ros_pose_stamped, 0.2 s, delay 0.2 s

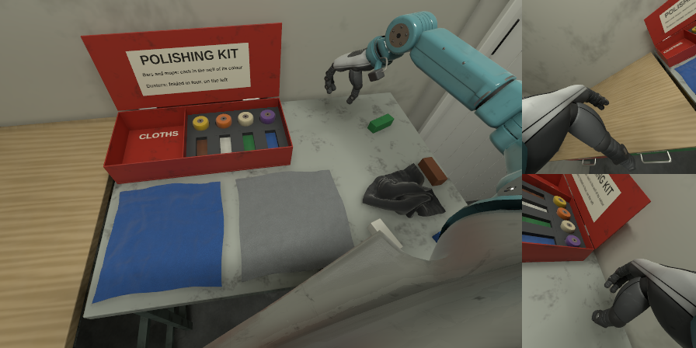R 501 -525 952, 1 -5 -100, 98 17 0, 48, tips 15 15 124, 21 78 125, 4 78 125. L 334 459 1198, 0 0 -100, -100 0 0, 96, tips 15 12 123, 21 -106 124, 4 -106 125. Base. Head -31 54. Camera 118 -38 1390, 50 -30 -81, -52 -85 0
right_pose: {position: {x: 0.5013, y: -0.5248, z: 0.9522}, orientation: {x: 0.642, y: 0.766, z: -0.019, w: 0.019}}
right_gripper: {position: 0.0484}
right_thumb: {thumb_x: 0.0152, thumb_y: 0.0149, thumb_z: 0.1243}
right_index: {index_x: 0.0215, index_y: 0.0781, index_z: 0.1254}
right_middle: {middle_x: 0.0039, middle_y: 0.0785, middle_z: 0.1249}
left_pose: {position: {x: 0.3342, y: 0.4585, z: 1.1980}, orientation: {x: 0.707, y: -0.707, z: 0.000, w: 0.000}}
left_gripper: {position: 0.0960}
left_thumb: {thumb_x: 0.0152, thumb_y: 0.0119, thumb_z: 0.1231}
left_index: {index_x: 0.0212, index_y: -0.1056, index_z: 0.1243}
left_middle: {middle_x: 0.0041, middle_y: -0.1062, middle_z: 0.1253}
base: {forward: 0.0000, left: 0.0000, turn_left: 0.000}
head: {pan: -0.547, tilt: 0.951}

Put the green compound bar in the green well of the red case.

right_pose: {position: {x: 0.4618, y: -0.6010, z: 0.9516}, orientation: {x: 0.687, y: 0.727, z: -0.008, w: 0.009}}
right_gripper: {position: 0.0492}
right_thumb: {thumb_x: 0.0153, thumb_y: 0.0146, thumb_z: 0.1243}
right_index: {index_x: 0.0214, index_y: 0.0787, index_z: 0.1254}
right_middle: {middle_x: 0.0039, middle_y: 0.0782, middle_z: 0.1248}
base: {forward: 0.0000, left: -0.0001, turn_left: 0.000}
head: {pan: -0.545, tilt: 0.951}
